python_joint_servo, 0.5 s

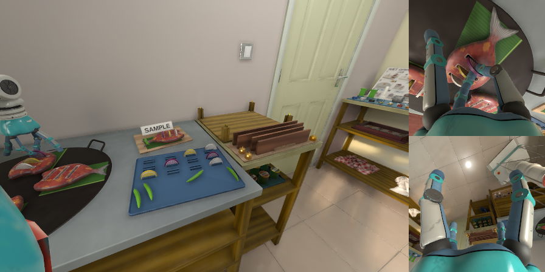R joints 88 102 -56 123 122 -104 -42, 301 -379 424, 0 0 -100, 0 100 0, 126, tips 0 -73 123, 72 0 123, 0 72 123, -72 0 123. L joints -35 72 20 63 -95 71 6, 106 789 51, 0 1 -100, 64 77 0, 0, tips 0 6 123, 80 0 121, 0 -7 123, -76 0 121. Torso joints 531. Base. Head 40 27. Camera 146 59 335, 68 57 -45, 64 -77 0
right.servo_j([1.544, 1.772, -0.977, 2.151, 2.123, -1.819, -0.735])
right.gripper.move(0.126)
right.move_thumb(0.000, -0.073, 0.123)
right.move_index(0.072, 0.000, 0.123)
right.move_middle(0.000, 0.072, 0.123)
right.move_ring(-0.072, 0.000, 0.123)
left.servo_j([-0.610, 1.250, 0.343, 1.100, -1.658, 1.244, 0.102])
left.gripper.move(0.000)
left.move_thumb(0.000, 0.006, 0.123)
left.move_index(0.080, 0.000, 0.121)
left.move_middle(0.000, -0.007, 0.123)
left.move_ring(-0.076, 0.000, 0.121)
torso.move(0.531)
base.move(0.000, 0.000, 0.000)
head.move(0.698, 0.471)

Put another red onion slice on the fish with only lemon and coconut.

left.servo_j([-0.577, 1.236, 0.311, 1.074, -1.669, 1.228, 0.091])
left.move_thumb(0.000, -0.002, 0.118)
left.move_index(0.085, 0.000, 0.117)
left.move_middle(0.000, 0.006, 0.115)
